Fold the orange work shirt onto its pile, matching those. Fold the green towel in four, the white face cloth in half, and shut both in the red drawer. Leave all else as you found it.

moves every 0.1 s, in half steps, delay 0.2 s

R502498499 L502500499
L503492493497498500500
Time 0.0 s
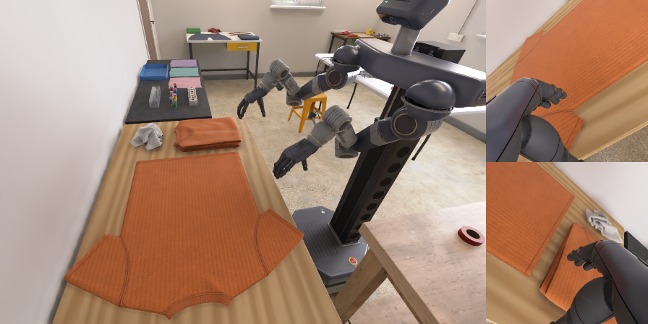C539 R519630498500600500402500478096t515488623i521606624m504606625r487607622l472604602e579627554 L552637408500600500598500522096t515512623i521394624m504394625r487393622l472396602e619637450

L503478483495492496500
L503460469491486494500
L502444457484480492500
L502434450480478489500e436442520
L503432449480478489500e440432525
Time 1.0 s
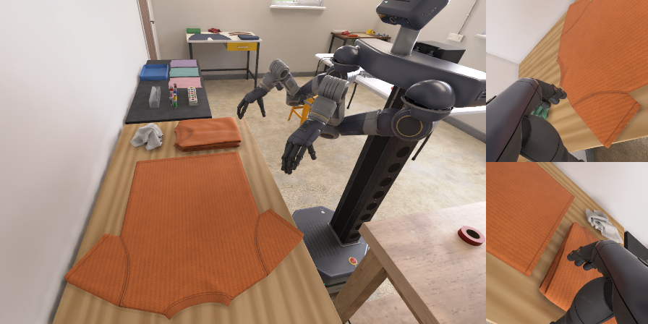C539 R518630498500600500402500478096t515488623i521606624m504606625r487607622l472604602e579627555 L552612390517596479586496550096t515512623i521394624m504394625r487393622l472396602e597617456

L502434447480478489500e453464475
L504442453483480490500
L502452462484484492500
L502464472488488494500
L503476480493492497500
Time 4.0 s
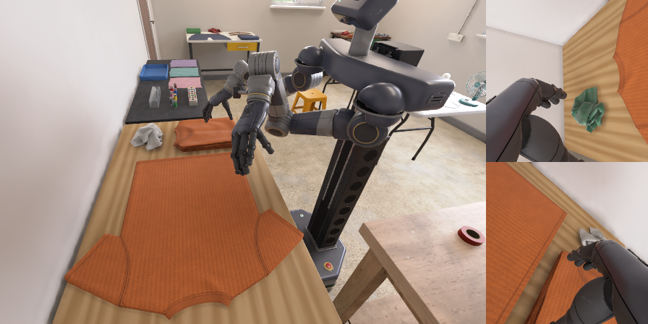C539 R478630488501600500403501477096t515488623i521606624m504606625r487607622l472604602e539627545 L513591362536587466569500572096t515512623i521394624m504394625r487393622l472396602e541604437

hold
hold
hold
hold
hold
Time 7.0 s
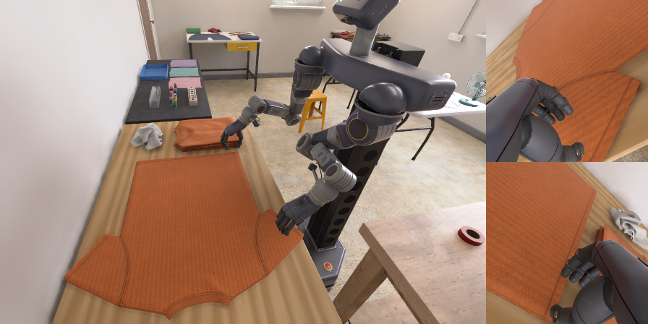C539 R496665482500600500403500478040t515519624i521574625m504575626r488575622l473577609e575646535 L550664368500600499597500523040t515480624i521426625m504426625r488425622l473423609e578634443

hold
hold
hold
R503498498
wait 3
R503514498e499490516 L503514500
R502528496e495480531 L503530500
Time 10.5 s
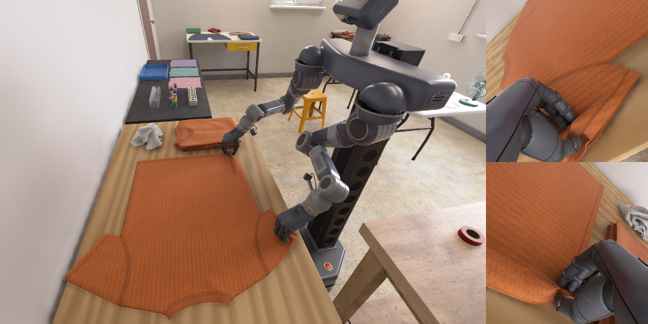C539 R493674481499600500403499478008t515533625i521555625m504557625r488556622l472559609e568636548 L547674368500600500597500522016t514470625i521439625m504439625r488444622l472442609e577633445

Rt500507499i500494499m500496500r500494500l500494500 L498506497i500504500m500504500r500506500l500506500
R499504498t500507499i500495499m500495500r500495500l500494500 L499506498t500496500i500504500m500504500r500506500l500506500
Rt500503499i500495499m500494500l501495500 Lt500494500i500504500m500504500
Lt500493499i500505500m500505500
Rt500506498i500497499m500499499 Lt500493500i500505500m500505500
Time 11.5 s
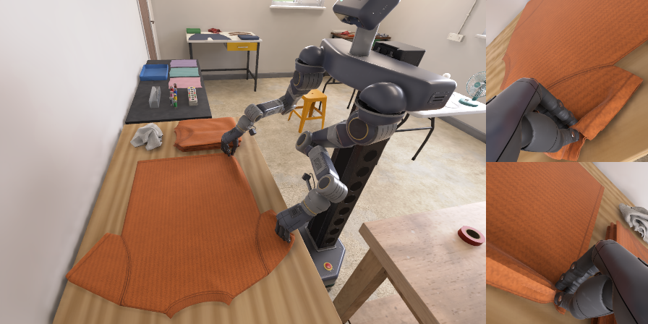C539 R492674481499600500403499478000t515536625i521551626m503552626r487547622l473549610e567636548 L546674368500600500597500522000t515463626i521449626m504450626r488453622l472451609e577633445

R503504500 Lt506454474i497523488m501511493
R503500500t507545475i497475487m504487494 L502500499t506454474
R502494499500500497500 L500488497m502511494
R500488500501500494500 L499474496500500497500
R500484500501500494500t507546475m504486493 L498464497
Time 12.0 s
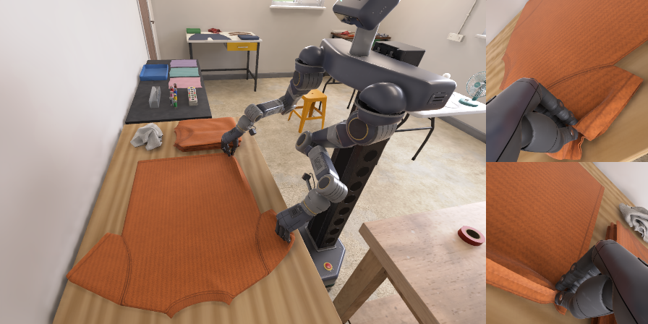C539 R492674481500600500403500478000t514536625i522550626m501552626r488547622l473549610e566636548 L546673368500600500597500522000t515459625i521448626m504450625r488453622l472451609e577633444

R499482498501500494500 L496460498500500497500
R496480498503500493500 L490458497502500496500
R494482499503500493500i496474486 L484458494502500496500
R493482497503500493500 L480458492502500496500
R490480497503500493500t506545474 L477456494
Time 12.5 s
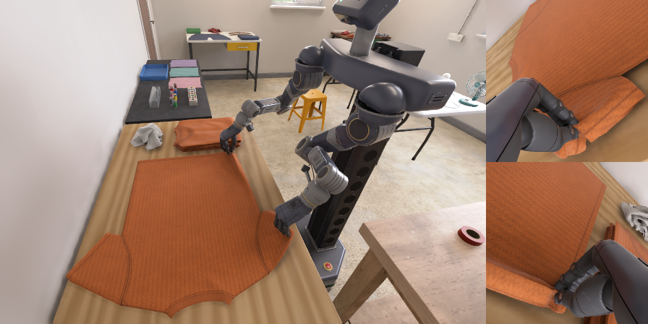C539 R491669481507600502403507478000t515537625i522551626m504552627r488547622l473549610e560636547 L543663367504600501597496522000t515459625i522448626m506449626r488453622l472451609e576638438

R489480495501500492500 L473456492500500497500
R488482496501500492500 L470460492502500496500
R486484498503500493500 L464462491502500496500
R485484496503500493500 L459464490502500496500
R484484494501500492500 L456466489499500496500
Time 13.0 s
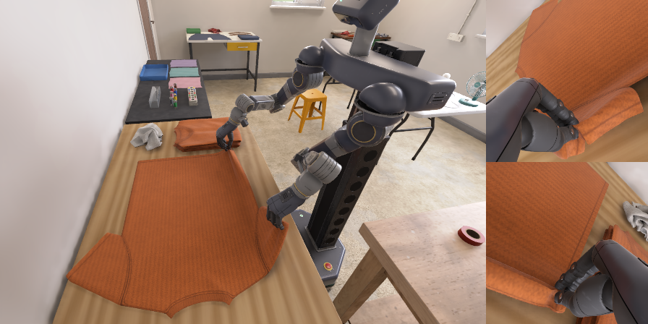C539 R488665480514599503404514478000t515537625i522551626m504552627r488547622l473549610e550633545 L535651365508600502597492522000t515459625i522448626m506449626r488453622l472451609e569643426

R484484494501500492500 L455466488499500496500
R482486495503500493500 L452468487
R482488495503500493500 L452474487500500497500
R484490494501500494500 L456480489
R487492495501500494500 L461484490502500499500
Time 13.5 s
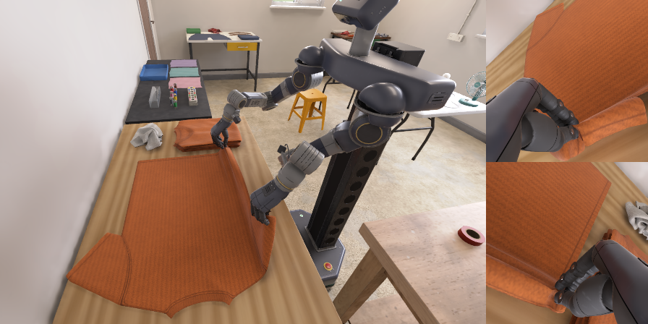C539 R483661479521598505405521478000t515537625i522551626m504552627r488547622l473549610e542630544 L523643362512599503597488522000t515459625i522448626m506449626r488453622l472451609e557637421

R490494497 L470488492502500499500
R493494497500500497500 L481494494
L492498496
hold
L503498500
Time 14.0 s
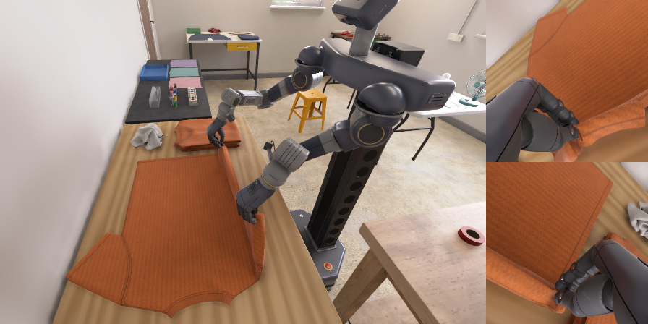C539 R480660478525597506406526478000t515537625i522551626m504552627r488547622l473549610e536627542 L515640360514599504596486522000t515459625i522448626m506449626r488453622l472451609e549632418

hold
hold
hold
L502500499499500498500
hold
hold
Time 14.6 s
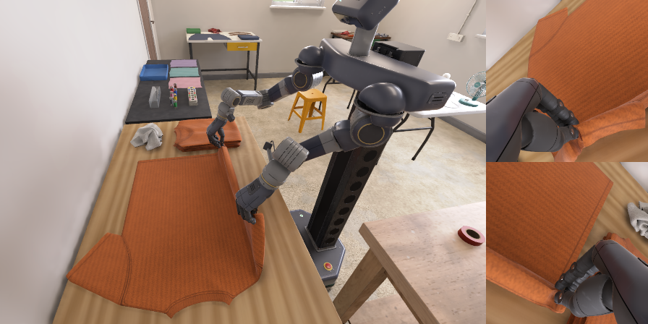C539 R480660478525597506406525478000t515537625i522551626m504552627r488547622l473549610e536627542 L514640360514599503596486522000t515459625i522448626m506449626r488453622l472451609e549632418

L502498499
R496498498502500499500 L489496495502500499500e487488499
R490496497502500496500 L473494492e479480498
R482496495501500494500m501484491 L455494488500500497500
R477496494501500492500 L441494485501500494500
R474496494501500492500 L434496483501500494500
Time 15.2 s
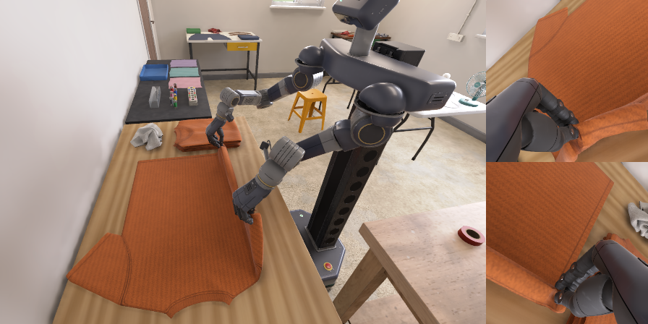C539 R479659478527596507406527479000t515537625i522551626m504553627r488547622l473549610e533626541 L510640359515599504596484522000t515459625i522448626m506449626r488453622l472451609e545629417

R473498492501500492500 L431500482502500496500
R474500491503500490500 L432506484502500496500
R475502493503500490500 L432512484500500497500
R477506494501500492500 L435518484500500497500e479476481
R477508494501500492500 L438522485499500496500e481476479
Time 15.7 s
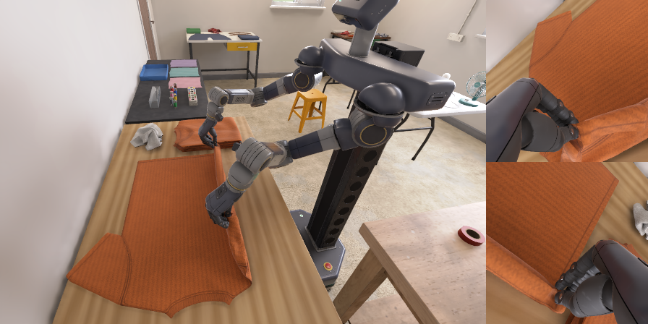C539 R471659476535593508409536479000t515537625i522551626m503552627r488547622l473549610e524621536 L491640355521598505595478522000t515459625i522448626m506449626r488453622l472451609e538622411

R478508493501500492500 L441528485499500496500e483480475
R478510493501500492500 L446534486500500497500
R481514494504500492500m502485492 L452538487502500496500
R484514494504500492500 L455540488502500496500
R488514496501500492500 L461540490500500497500
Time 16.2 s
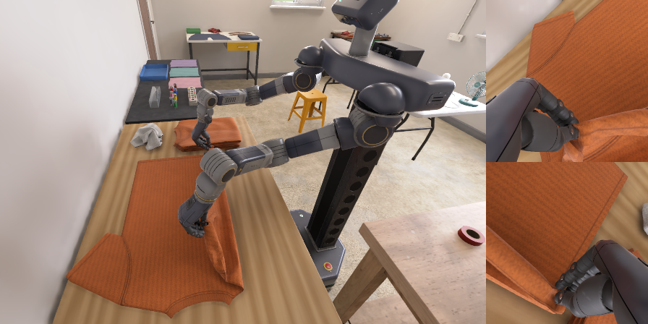C539 R465662475543590510413545480000t515537625i522551626m503552627r488547622l473549610e518618530 L475648351526596506594474521000t515459625i522448626m506449626r488453622l472451609e533617405

R489514498500500493500 L471538494500500497500
R492514499501502494500 L479536495500500497500
R496512498502500496500 L484534494
R498510497502500496500 L490528497499500498500
R499508498502500496500 L496520498
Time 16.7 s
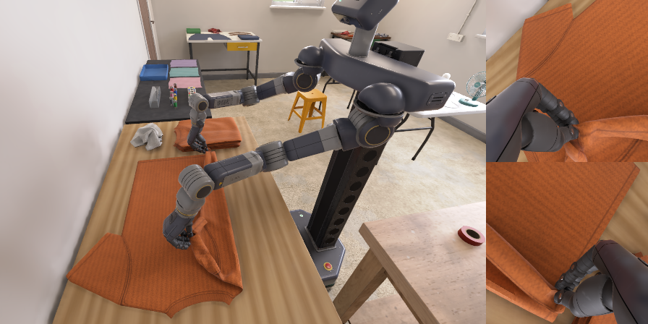C539 R461666474550586511416551481000t516537625i522551626m507552627r488547622l473549609e516617526 L466658349530595507593469521000t515459625i522448626m506449626r488453622l472451609e532615399

R500504500 L497510500500500500500
hold
hold
hold
hold
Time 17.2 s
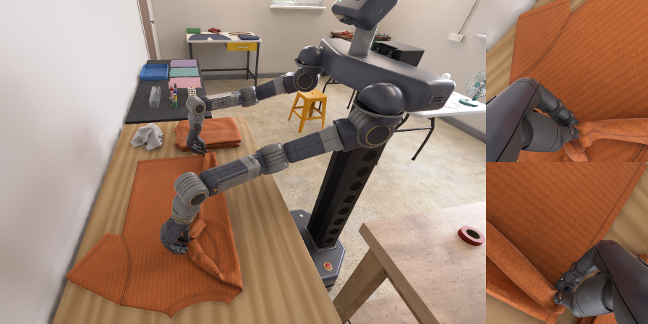C539 R461668474552585512417553481000t516537625i522551626m507552627r488547622l473549610e515617524 L464663349531595507593469521000t515459625i522448626m506449626r488453622l472451609e532616397

hold
L503498500
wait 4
R504500499499500498500 L506502501
R506502501 L508508501502500499500
R508504501500500497500 L511516502500500497500
R511506502502500496500 L513520501
R513508501502500496500 L511522502500500497500
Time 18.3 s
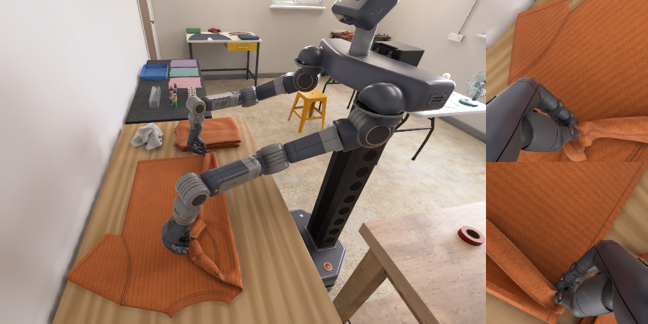C539 R461668474553584512418554481000t516537625i522551626m507552627r488547622l473549610e515617525 L465664349531595508592468521000t515459625i522448626m506449626r488453622l472451609e532616397

R511508502500500497500 L512522504
R510506503500500497500 L511518502
R507502503500500497500 L508510501
R506500501 L506504501
hold
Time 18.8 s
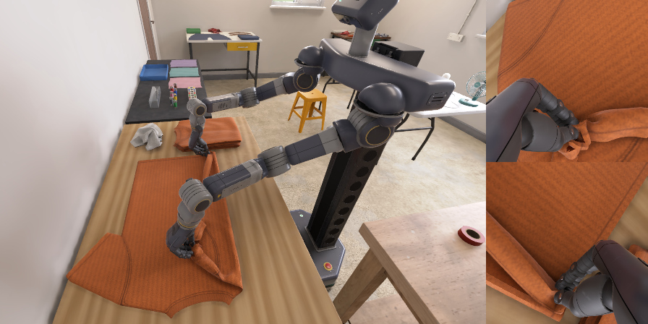C539 R464670474555582513420557482000t516537625i522551626m507552627r488547622l473549610e516618525 L467669350533594508592466521000t515459625i522448626m506449626r488453622l472451609e534619398

hold
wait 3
R499498498t504539479i497479489m498488493r500503500l499503500e493490497 L500498500t505463480i497520490m499509494r500497500l500497500
R496496498t501516493i499497498m498502497r499511501l496513501 L497498500t502487493i499503497m498495498r499489501l498489501
R493494497t499489499i499517500m498514499r499520501l498522501 L494496499t500515499i499485500m498485499r499478502l499477501
R493494497t499480499i499521500m498517499r500521500l501522500 L493494497t499524500i499481500m498482500r500477501l501477500
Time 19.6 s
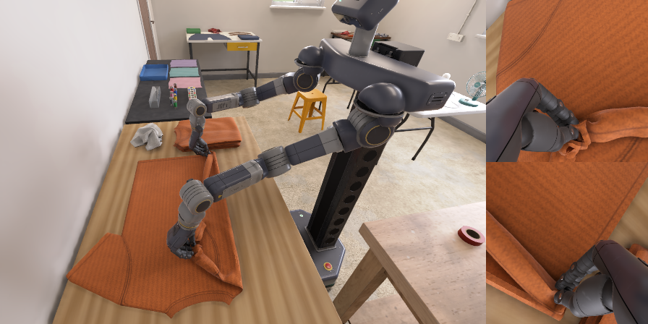C539 R464670474556582513420557482000t516537625i522551626m507552627r488548622l473549609e515618525 L468670350533594508592466521000t516459625i522447626m506449626r488452622l472451609e534620398

R494492499500500503500t499476500i499520499m498517499r501513499 L493492497t500528501i499479499m499482501r501486499
R493492497499500508500t500487500i500511499m499511500r501509499l502508499 L493494497500500503500t499514500i499489499r501492498l502493499
R490494497496500512500t500497500i500503499r500505499 L492494496499500506500t500503500i500497499
R488496496496500512500 L489496495499500506500m500499500
R482498495496500515500 L485496496497500507500
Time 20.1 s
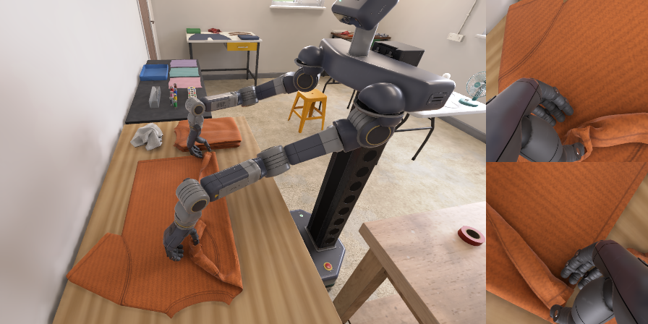C539 R461669474552584512418554481042t515518624i521575625m504574625r488572622l472575610e515617525 L465669349532595507592467521042t515483624i521425625m504426625r488426622l473424610e533618396

R478498493495500518500 L482498495499500508500
R477500494497500520500 L480498497498500511500
R477498494496500522500 L479496495498500514500e497494502
R475494493494500526500m500499500 L479492495498500514500
R474490494494500526500 L480486497496500515500
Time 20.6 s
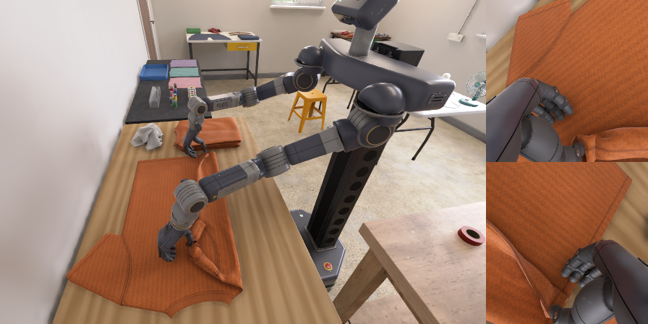C539 R454669472539592509410540480041t515519624i521574625m504575625r487574621l473577610e517619526 L459668348524597506595475521041t515481624i521426625m504426625r488425622l473424610e533617396

R474480494494500526500 L485476496496500515500
R477466494494500526500e508498514 L490464497495500518500
R481450494492500527500e507496517 L496450498495500518500
R488440496494500526500e508496519 L503444500497500517500
R493442497496500522500e505496514 L511446502498500514500
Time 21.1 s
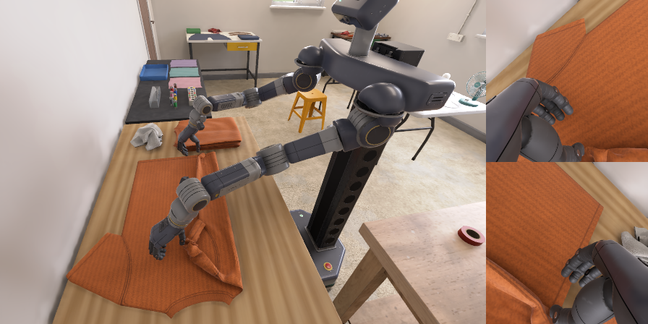C539 R447665470517598504404518478040t515519624i521574625m504574625r487574621l473577610e519620529 L454663347511599503597489522041t515481624i521426625m504426625r488425622l473424610e533617398

R496452498497500517500e501494509 L514454502497500510500
R499472498 L510474500499500506500
L504490499
hold
hold
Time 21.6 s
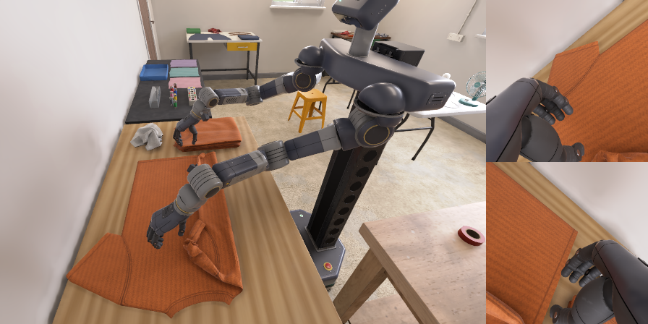C539 R443652470500600500403500478040t515519624i521574625m504574625r487574621l473577610e521619533 L455651347499600500598501522041t515481624i521426625m504426625r488425622l473424610e534618403

hold
R511500502t500506500i500495500m500494500r500495500l500496500 L510502500500502500500t500493500i500505500m500506500r500506500l500504500
R518504502t500512500i500489500m500488500r500488500l500489500 L518504502500506500500t500487500i500511500m500512500r500512500l500510500
R530508504t500512500i500489500m500488500 L531508505500510500500t500488500i500511500m500512500r500512500l500510500
R538510502t500506500i500494500m500495500r500495500l500495500 L537510508500514500500t500497499i500501500m500501500r500505500
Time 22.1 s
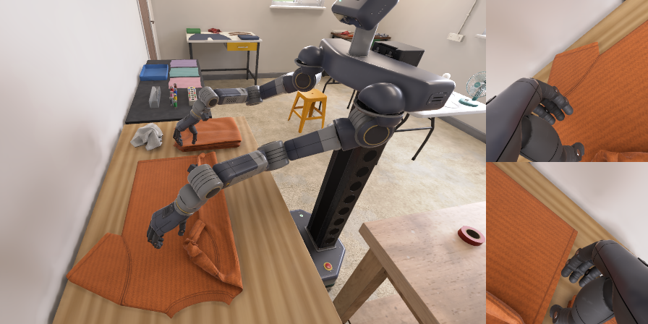C539 R444653470500600500403500478034t515522624i521572625m504571625r487572621l472574610e522620534 L456652347500600500598500521034t515478625i521428625m504429625r488428622l473426610e534619404

R541512506t500503500i500496500m500497500r500497500l500496500 L542512507500514500500t501484495i499507498m500504498r500503500l500505500
R541512506t500501499i500499500 L542512507500514500500t500499500i500501500m500501500r500502500
R541512506t501514495i500493498m500495498 L542514507500514500500t501486496i499509498m500507499
R541512503t500504499i500499499m500499499e524514513 L541514506500514500500t503477489i499514495m501508497
R541514503500500500500t501513496i500494498m500497498e525514512 L541512506500516500500t500503501i500498501m501500500
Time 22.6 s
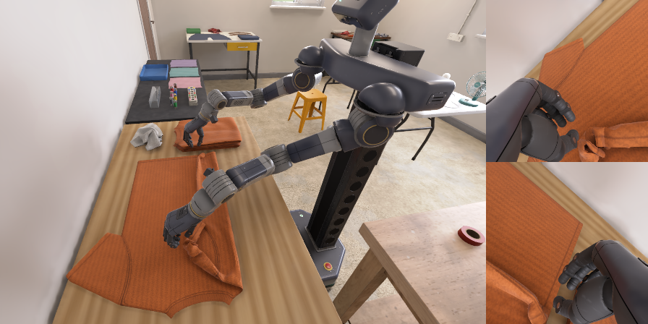C539 R453656471500600500403500478016t515531624i521562625m504561625r487562621l472564610e527624536 L465654349500600500600500510009t516462622i521438624m504438624r488438622l473436610e538624406

R541514506t502518493i500490497m500495498e527516510 L541512506502516499500t500498500i500501500m500501500
R541512506t503520491i500489496m500494498 L542514507502514499500t499514505i501496502m499496502e511512505
R539512504t499490504i500505502m500503502 L539512507500514500500
R534510503t499485506i500505502m500506503 L533510506500512500500
R527508503t499486505 L528508505500510500500
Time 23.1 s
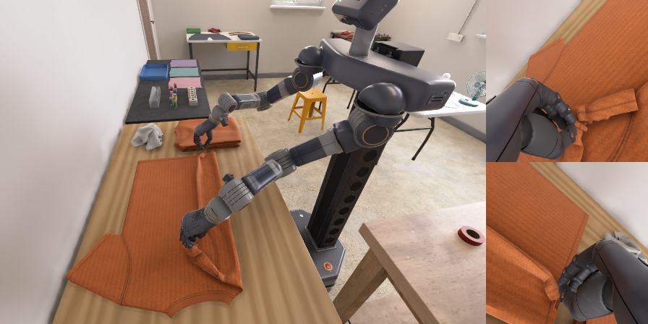C539 R464660472500600500402500478000t516548619i521556623m504555623r487562621l472564610e535629539 L476658351500600500600500496001t516458621i520442624m504441624r488439622l473437610e542629407

R518506502 L520506503
R513504501 L513504501502504499500
R508500501 L507500500
R504498499
hold
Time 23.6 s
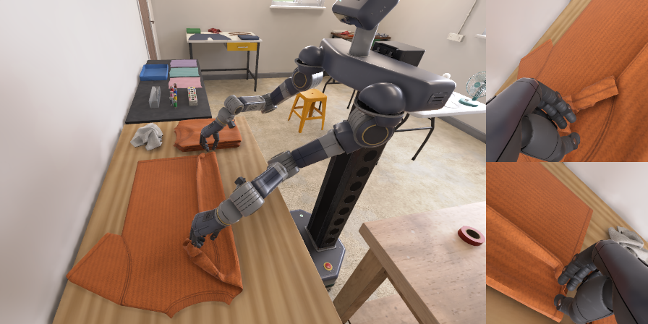C539 R470662473500600500403500478012t515533624i521561625m504561625r487562621l472564610e541632540 L482660352500600500599500488013t515467624i521439625m504439625r488439622l473437610e545632407

hold
R501508502499500506500 L502508499499498506500
R503516500497500510500 L502518499500494510500
R504524502496500515500 L504530499502490516500
R504532502495500521500 L502536499502490520500
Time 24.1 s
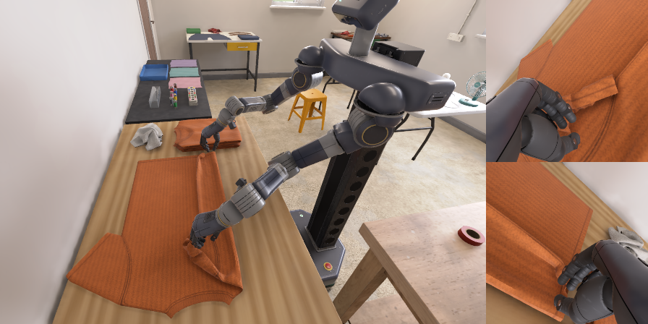C539 R470663473497600500403497478013t515533624i521561625m504561625r487562621l472564610e542633540 L482662352497600500599503489013t515467624i521439625m504439625r488439622l473437610e545632408

R504536502496500522500e559530497 L503540498501488522500
R503534500495500521500 L502540499501488522500
R503528500495500518500 L502532499501490519500e529518516
R503520500496500512500 L502522499500494514500
R503510500499500506500 L502512499500496507500
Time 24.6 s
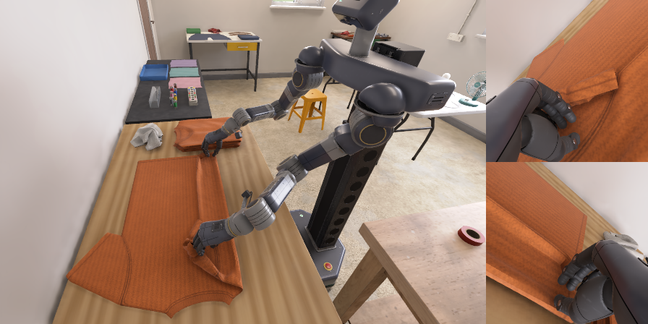C539 R470672474480598495405479478013t515533624i521561625m504561625r487562621l472564610e556641540 L481672352479598500598521499013t515467624i521439625m504439625r488439622l473437610e555640412

hold
Rt500497501
hold
Rt500492501i500504500m500504500r500504500l500504500 Lt500507501i500495500m500495500r500495500l500495500
R497504500502500496500t500482500i500513500m500513500r500511500l501510500 L497504500499500496500t500518500i500487500m500486500r500490500l500490500
R494504499503500493500t501470499i500520500m500518500r501514500l499516501 L494504499500500493500t500530500i500480500m500481500r500484500l498479500
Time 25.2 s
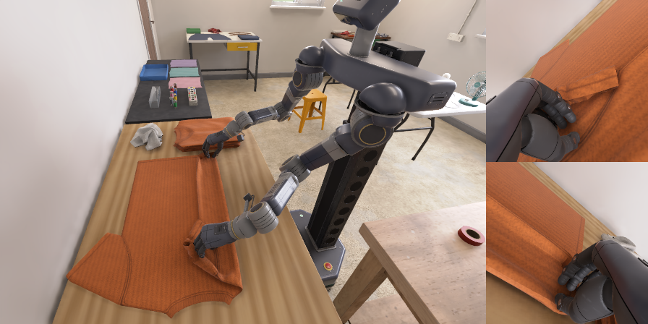C539 R470673474475597494406475478012t515534624i521562625m504562625r487562621l472564610e561643539 L481673351474597500597526502013t515466624i521438625m504438625r488438622l473436610e558641414

R493504497503500490500t501459498i500525500m500521500r501519501l500523499 L494504499500500490500t500541498i500475500m500478501r500479501l499479500
R494504499503500490500t501451495i500525500m500524500r500523501l499524496 L497506500500502490500t501548495i500474500m500475500r500473500l500478497
R496508498501500492500t501449489i500525498m500526500r500530500l500521492 L499510498500502490500t501549490i500478500m500474500r500474500l501483494
R496512498501502492500t501459487m500520500l500513494 L500514497500500490500t503538488r500480499l501485493
R496510498503502493500t500476488i500508499m500511499 L496512498501500494500t501523489i500493499r500490499
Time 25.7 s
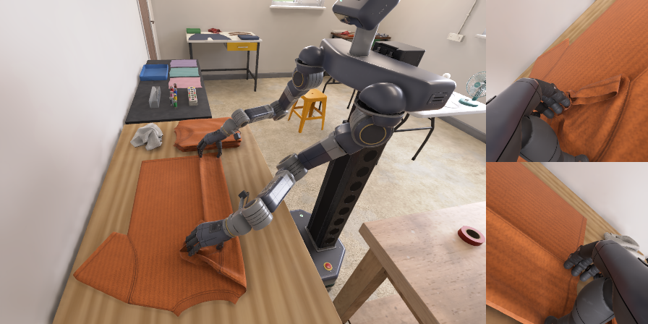C539 R468672473482598496404482478096t517486622i521598625m504596626r488595623l472596606e554640539 L479672352482598500598518501096t516513622i521401626m504403626r488404623l472406607e554639413

R494502499t498491494r500503499l500505497 L496506498500500497500t500509494
R496500498500500497500t498496497 L497500500500500497500t498502499
R496498498t497500499 L497500500500500497500t497497501
R494498499502498499500t497505503 L496498501500500497500t497493504
R494498499500498497500t497509505 L494498499t497492504
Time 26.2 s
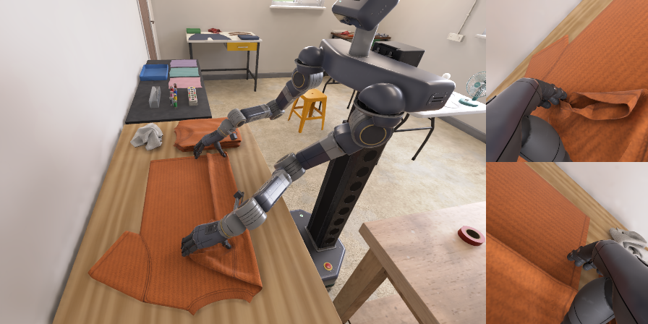C539 R466674473487599497403487478096t517468614i521606624m504606625r488607622l473601604e551640538 L478674351487599500599513502096t518529615i521395624m503394625r488394622l472395602e552638412

R496498498500500497500t499511506 L494500499499502498500t497490505
R496498498t499512505 L496500498t498489504
R496500498502500499500t499511504 L494500499500500497500t499488504
R494500499500500497500t500511504 L494500499t499488504
R493500497t500509503 L493502500t499490503
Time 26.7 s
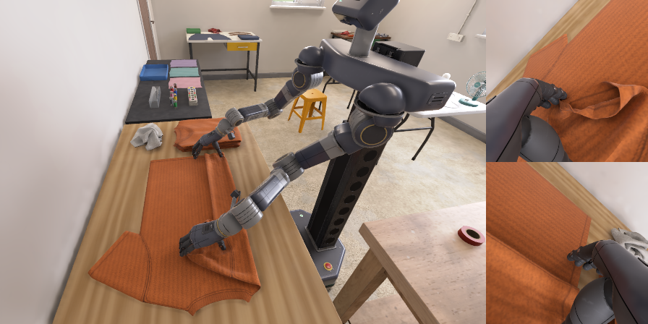C539 R465673472490599498403489478096t514482621i521606624m504607625r488607622l473601604e547638538 L476674351490599500599510502096t515517621i521395624m504394625r488394622l472395602e550636411

R493502497500500500500t500509503 L494502499500500500500t500491503
R494502499500500500500t500508502 L494502499499500498500t500490503
R494502499500500500500t500508502 L494502499
R493502497500500500500 L494502499500500500500t501493502
R493502497 L494502499
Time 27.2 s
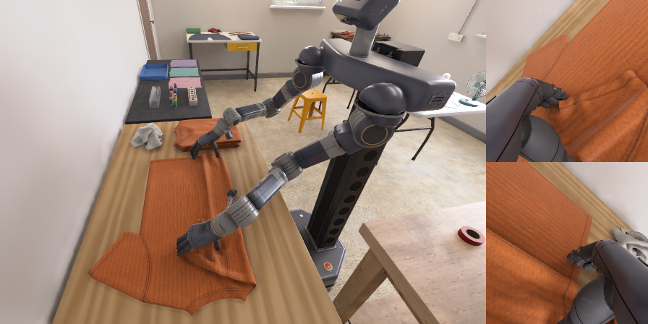C539 R463673472492600498403491478096t515489623i521606624m504607625r488607622l473602604e545637538 L475673351492600500600508502096t514509624i521395624m504394625r488394622l472395602e549635410

R494502499500500500500t501505501 L493502500t501495501
R496502498 L493502500500500500500
R496502498500500500500 L494502499t501497501
R493500497 L496502501t501498500
R493500497t501503501 L496502501
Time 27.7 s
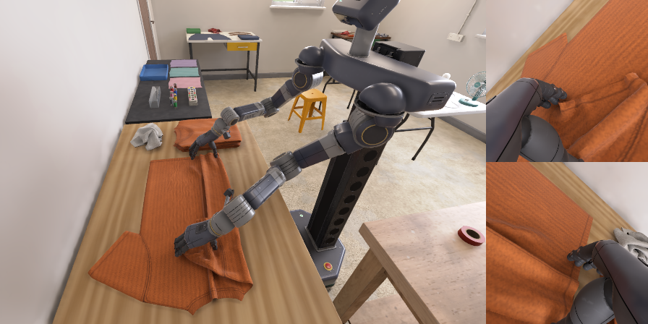C539 R462673472493600498403493478096t515492624i521606624m504607625r488607622l473602604e542636537 L473673351493600500600507502096t515508624i521395624m504394625r488394622l472395602e547634409

R494502499501500502500t501502500 L494502499500500500500t501498500
R496502498t501500499 L494502499t501498500
R496500498500500500500 L494502499
R494500499 L494500499t501499500
R494500499500500500500 L494500499500500500500
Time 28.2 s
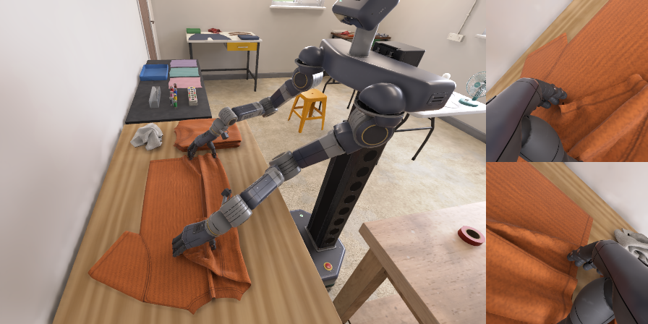C539 R460674471494600499403493478096t516491623i521606624m504607625r488607622l472602603e541636537 L471674351494600500600506502096t515509623i521395624m504394625r488394622l472395602e547633409

R496500498t500502501 L494500502
R496500498 L496500501
Rt499502501
L500500500t500499500
Rt499501500
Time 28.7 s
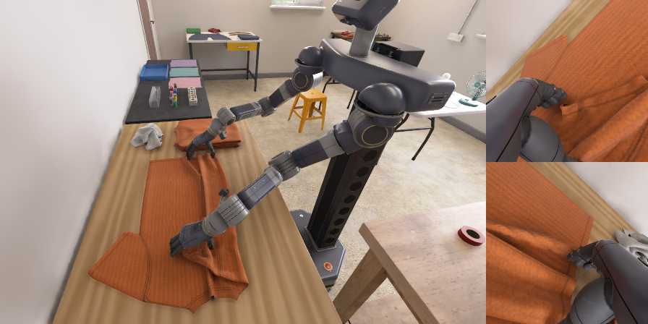C539 R458674471494600499403494478096t516491623i521606624m504607625r488607622l472603603e539635536 L470674351494600500600506502096t516509623i521395624m504394625r488394622l472395602e546633408

Lt499499500
hold
Lt499499500
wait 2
R502482499 L502482499
R500462500e483480507 L502462499e485482503
R500438500502500499500t499499500 L502440499502496499500t500502500
R499422498500500497500t500497500 L500422500500490497500t500504500
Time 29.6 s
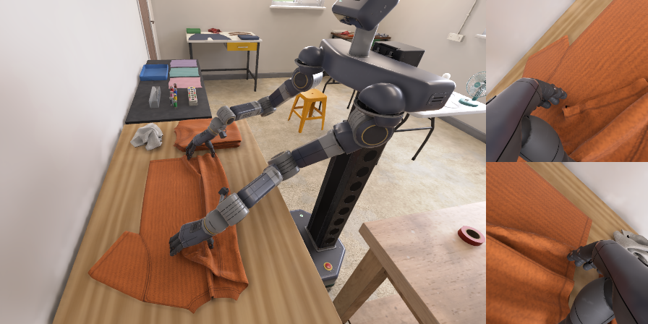C539 R458671471494600499403494478096t515491623i521606624m504607625r488607622l472603603e539635536 L469671351494600500600506502096t515508623i521395624m504394625r488394622l472395602e545632408

R495416496500500497500t500497500 L500416500499484496500
R492416496501500494500t500498500e450452501 L499416498501482494500
R491416494501500494500e447446498 L498416497502482496500
R488418494502500496500 L498418497502484496500
R489434495500500497500 L499434498502488496500e477460502
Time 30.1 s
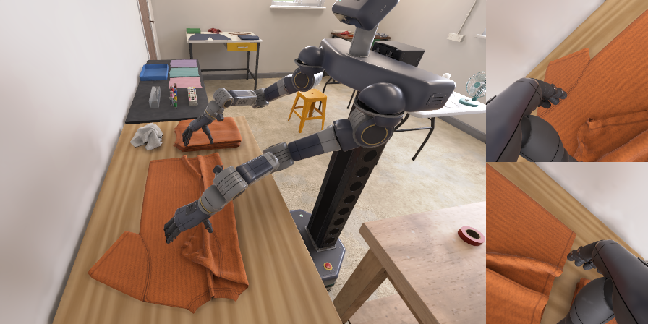C539 R456648470498600500402498478096t515488623i521606624m504607625r488607622l472603603e526622538 L469648351498600500599502515096t515512623i521395624m504394625r488394622l472395602e538622411

R495452496500500497500 L500454497500492497500
R499474498 L502476499499496498500
L502492499
R502498499
hold
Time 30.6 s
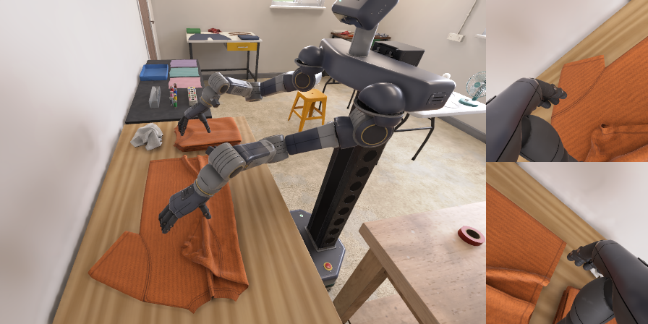C539 R454637470500600500402500478096t515488623i521606624m504607625r488607622l472603603e521615537 L468637351500600500597500522096t515512623i521395624m504394625r488394622l472395602e535616411

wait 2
B502500500
B509500500
B520500500
B531500500
B540500499
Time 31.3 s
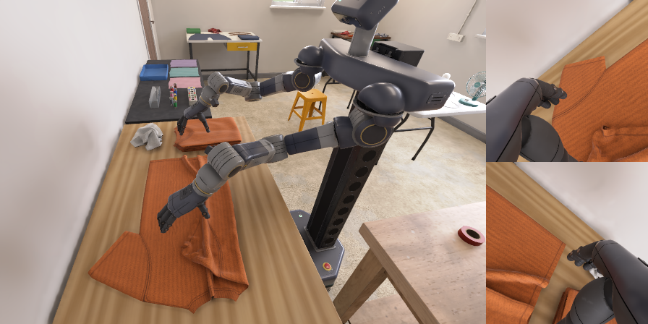C539 R452637469499600500402499478096t515488623i521606624m504607625r488607622l472603603e517615535 L465637350499600500598501522096t515512623i521395624m504394625r488394622l472395602e531616410

B546500499
B548500500
L506496501 B547500500
B544500500
B539500499
